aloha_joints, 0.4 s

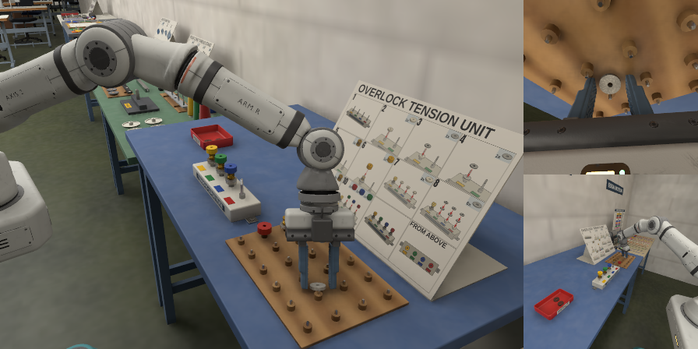R joints 48 62 57 -24 59 -89, 486 -595 23, -22 -29 -93, 80 -60 -1, 37. Torso joints 530. Camera 79 -982 497, 54 72 -44, 80 -60 -1
[0.840, 1.076, 0.998, -0.427, 1.038, -1.558, 0.33, 0.530]

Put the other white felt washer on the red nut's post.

[0.841, 1.078, 1.001, -0.429, 1.033, -1.556, 0.33, 0.530]
